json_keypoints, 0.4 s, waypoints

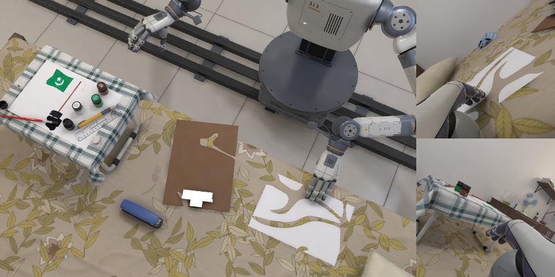R 471 -507 685, 56 -15 -81, 67 -49 56, 96, tips 15 -12 123, 21 106 124, 4 106 125, -13 107 122, -28 104 102. L 607 204 518, 34 1 -94, -94 -2 -34, 96, tips 15 12 123, 21 -106 124, 4 -106 125, -13 -107 122, -28 -104 102. Camera 1127 91 1876, -34 -20 -92, -46 89 -2
{"right": {"points": [403.7, -489.4, 782.4, 432.2, -478.9, 652.6, 510.3, -535.4, 717.1], "thumb": [14.9, -12.0, 123.1], "index": [21.1, 105.7, 124.2], "middle": [4.0, 106.3, 125.3], "ring": [-12.5, 106.7, 121.6], "little": [-28.1, 104.4, 102.2]}, "left": {"points": [565.9, 202.4, 630.7, 552.5, 202.1, 498.1, 661.4, 205.0, 537.8], "thumb": [15.0, 12.0, 123.1], "index": [21.1, -105.6, 124.2], "middle": [4.0, -106.2, 125.3], "ring": [-12.6, -106.9, 121.5], "little": [-28.2, -104.4, 102.2]}}

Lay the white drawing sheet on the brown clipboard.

{"right": {"points": [403.4, -490.1, 781.9, 432.4, -478.2, 652.4, 509.9, -536.1, 716.4]}, "left": {"points": [558.1, 203.0, 614.5, 549.3, 202.9, 481.5, 656.8, 205.8, 525.0]}}
